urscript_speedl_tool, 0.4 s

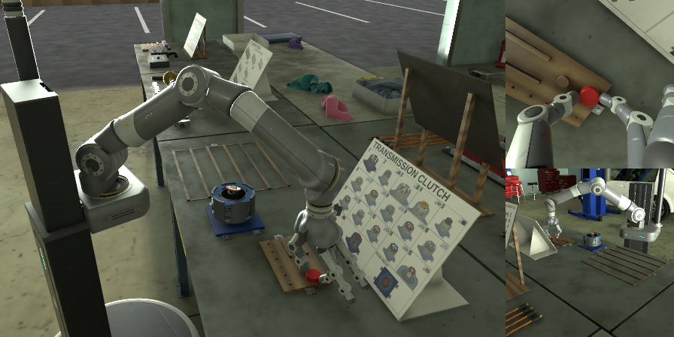R 154 720 853, 0 100 0, 72 0 -69, 36, tips 0 -31 175, 30 123 158, 0 28 177, -30 123 158. Base. Camera 1601, 0 45 89, 100 0 0

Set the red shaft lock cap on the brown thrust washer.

speedl(in_tool([0.000, 0.000, -0.004, 0.00, 0.00, 0.00]), a=5)
rq_move(227)
set_thumb([0.000, 0.020, -0.005])
set_index([0.000, -0.025, 0.019])
set_middle([0.000, -0.025, -0.009])
set_ring([0.000, -0.026, 0.021])
set_base([0.000, 0.000, 0.000])
